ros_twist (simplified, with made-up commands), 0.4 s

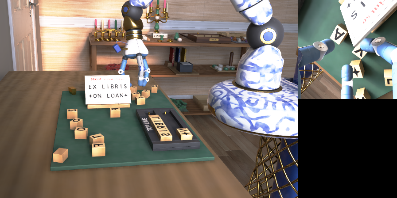R 437 -136 77, -5 33 -94, 13 -93 -33, 42, tips 0 -29 147, 26 14 147, -25 14 147. Base. Camera 624 927 377, -20 -93 -32, -98 20 5

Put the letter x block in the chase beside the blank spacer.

twist: {linear: {x: 0.002, y: 0.000, z: -0.010}, angular: {x: -0.01, y: 0.00, z: -0.01}}
gripper: {position: 0.042}
thumb: {thumb_x: 0.000, thumb_y: 0.000, thumb_z: 0.000}
index: {index_x: 0.000, index_y: 0.000, index_z: 0.000}
middle: {middle_x: 0.000, middle_y: 0.000, middle_z: 0.000}
cmd_vel: {linear: {x: 0.000, y: 0.000}, angular: {z: 0.000}}
